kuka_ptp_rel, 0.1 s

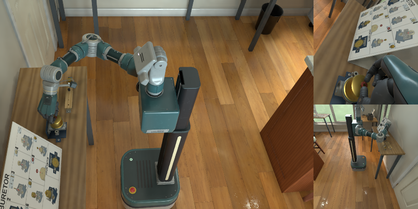R joints 88 38 -74 102 100 -69 -14, 507 8 971, 0 0 -100, 23 97 0, 3, tips 18 32 107, 19 58 109, 7 43 69, -10 41 61, -21 40 55. Torso joints 589. Base. Camera 217 815 2193, -13 -58 -81, -99 9 9

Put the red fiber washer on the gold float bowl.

PTP_REL {A1 -0.06, A2 -0.03, A3 -0.02, A4 -0.04, A5 -0.05, A6 0.04, A7 -0.04}
GRIP(0.0)
